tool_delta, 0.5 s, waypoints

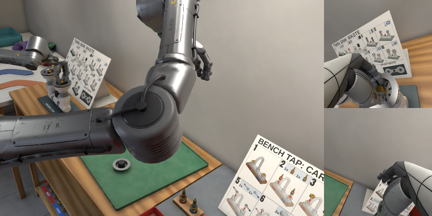R 81 354 770, 0 100 0, 89 0 47, 104, tips 9 -10 133, 25 112 135, 7 113 135, -11 113 131. L -462 651 1309, 1 100 0, -34 0 -94, 15, tips 16 -34 134, 26 -66 135, 7 -65 136, -11 -44 71. Base. Camera 843, 3 51 86, 100 -5 0

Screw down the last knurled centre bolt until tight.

R501499499 L499500501500499512485t500496499i499504499m500504498r500500500
